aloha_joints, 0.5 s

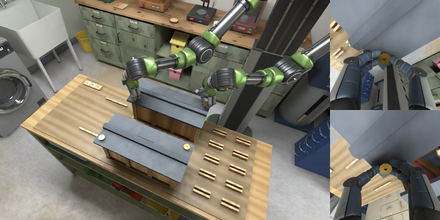R joints 34 42 57 -40 -95 -98, 564 -636 215, 1 1 -100, 52 86 1, 18, tips 0 -18 144, 12 17 146, -12 17 146. L joints -48 37 66 39 -96 103, 443 -275 216, 1 1 -100, -66 -75 -1, 18, tips 0 18 144, 12 -17 145, -12 -17 145. Torso joints 792. Base. Camera 1113 -235 936, -58 -23 -78, -41 91 4
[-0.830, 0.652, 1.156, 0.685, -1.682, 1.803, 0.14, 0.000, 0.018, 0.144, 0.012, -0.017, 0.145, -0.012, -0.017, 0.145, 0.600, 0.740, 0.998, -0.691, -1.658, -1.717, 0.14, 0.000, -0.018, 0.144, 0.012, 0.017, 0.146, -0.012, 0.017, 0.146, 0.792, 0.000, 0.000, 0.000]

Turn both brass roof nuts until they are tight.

[-0.828, 0.696, 1.081, 0.709, -1.790, 1.627, 0.17, 0.000, 0.020, 0.144, 0.012, -0.018, 0.146, -0.012, -0.018, 0.146, 0.600, 0.797, 0.897, -0.702, -1.757, -1.534, 0.19, 0.000, -0.022, 0.144, 0.012, 0.020, 0.146, -0.012, 0.020, 0.146, 0.791, 0.000, 0.000, 0.001]
